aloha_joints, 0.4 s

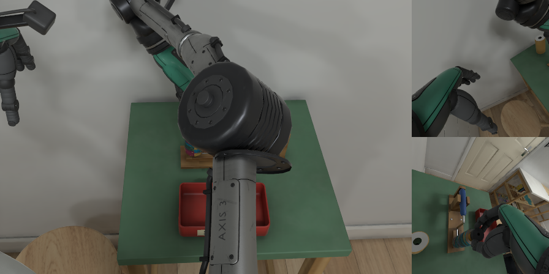R joints 126 15 -134 50 112 -111 146, 601 -261 161, 0 1 -100, -58 -82 0, 22, tips 15 28 124, 24 65 126, 6 65 125, -10 40 64, -21 40 57. L joints 118 25 -76 99 73 -98 71, 522 7 295, 0 0 -100, -100 0 0, 96, tips 15 12 123, 21 -106 124, 4 -106 125, -13 -107 122, -28 -104 102. Torso joints 184. Base. Camera 47 -195 708, 65 -11 -75, -13 -99 3
[2.062, 0.442, -1.326, 1.733, 1.267, -1.705, 1.232, 1.00, 0.015, 0.012, 0.123, 0.021, -0.106, 0.124, 0.004, -0.106, 0.125, -0.013, -0.107, 0.122, -0.028, -0.104, 0.102, 2.196, 0.255, -2.332, 0.881, 1.958, -1.940, 2.543, 0.23, 0.015, 0.028, 0.124, 0.024, 0.065, 0.126, 0.006, 0.065, 0.125, -0.010, 0.040, 0.064, -0.021, 0.040, 0.057, 0.184, 0.000, 0.000, 0.000]

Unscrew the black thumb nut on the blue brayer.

[2.058, 0.441, -1.329, 1.734, 1.264, -1.702, 1.234, 1.00, 0.015, 0.012, 0.123, 0.021, -0.106, 0.124, 0.004, -0.106, 0.125, -0.013, -0.107, 0.122, -0.028, -0.104, 0.102, 2.347, 0.537, -2.242, 1.467, 1.545, -1.628, 2.096, 0.08, 0.016, 0.040, 0.121, 0.023, 0.057, 0.124, 0.006, 0.060, 0.124, -0.010, 0.040, 0.059, -0.021, 0.040, 0.055, 0.185, 0.000, 0.000, 0.000]
